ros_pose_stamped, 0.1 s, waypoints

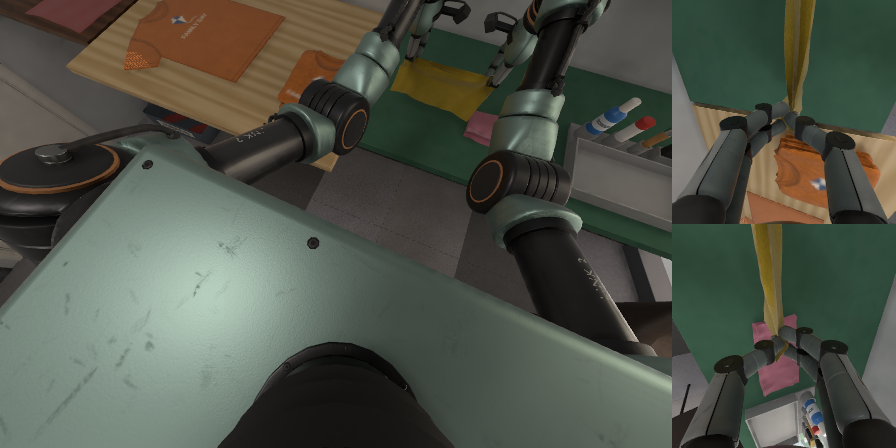R 714 -99 163, 30 0 -95, 95 0 30, 0, tips 0 -8 145, 12 3 146, -12 4 147. L 715 100 162, 30 0 -95, -95 0 -30, 0, tips 0 9 146, 12 -3 146, -12 -4 148. Base. Camera 102 25 563, 28 13 -95, 43 -90 0
right_pose: {position: {x: 0.7145, y: -0.0992, z: 0.1629}, orientation: {x: 0.699, y: 0.698, z: 0.108, w: 0.110}}
right_gripper: {position: 0.0000}
right_thumb: {thumb_x: 0.0000, thumb_y: -0.0077, thumb_z: 0.1454}
right_index: {index_x: 0.0115, index_y: 0.0029, index_z: 0.1461}
right_middle: {middle_x: -0.0115, middle_y: 0.0043, middle_z: 0.1472}
left_pose: {position: {x: 0.7146, y: 0.0996, z: 0.1621}, orientation: {x: -0.699, y: 0.699, z: -0.107, w: 0.107}}
left_gripper: {position: 0.0000}
left_thumb: {thumb_x: 0.0000, thumb_y: 0.0092, thumb_z: 0.1457}
left_index: {index_x: 0.0115, index_y: -0.0028, index_z: 0.1458}
left_middle: {middle_x: -0.0115, middle_y: -0.0041, middle_z: 0.1477}
base: {forward: 0.0000, left: 0.0000, turn_left: 0.000}

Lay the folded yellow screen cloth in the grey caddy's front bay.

right_pose: {position: {x: 0.7149, y: -0.1005, z: 0.1627}, orientation: {x: 0.700, y: 0.698, z: 0.105, w: 0.108}}
right_gripper: {position: 0.0008}
right_thumb: {thumb_x: 0.0000, thumb_y: 0.0178, thumb_z: 0.1301}
right_index: {index_x: 0.0115, index_y: -0.0155, index_z: 0.1357}
right_middle: {middle_x: -0.0115, middle_y: -0.0164, middle_z: 0.1357}
left_pose: {position: {x: 0.7147, y: 0.0995, z: 0.1622}, orientation: {x: -0.699, y: 0.699, z: -0.106, w: 0.108}}
left_thumb: {thumb_x: 0.0000, thumb_y: -0.0165, thumb_z: 0.1307}
left_index: {index_x: 0.0115, index_y: 0.0137, index_z: 0.1368}
left_middle: {middle_x: -0.0115, middle_y: 0.0180, middle_z: 0.1348}
base: {forward: -0.0043, left: -0.1103, turn_left: 0.009}
